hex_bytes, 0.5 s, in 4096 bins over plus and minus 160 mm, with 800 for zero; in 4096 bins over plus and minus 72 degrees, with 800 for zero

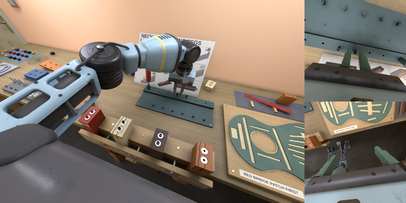R 404 145 -38, 0 100 0, 94 0 -34, 110. L 134 397 422, -1 100 -1, -94 -1 35, 22. Base. Head 20 48. Camera 447, 0 74 67, 100 0 0

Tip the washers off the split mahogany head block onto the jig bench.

800800800800800800000A0C74A5A083F8E3687269800800800800800
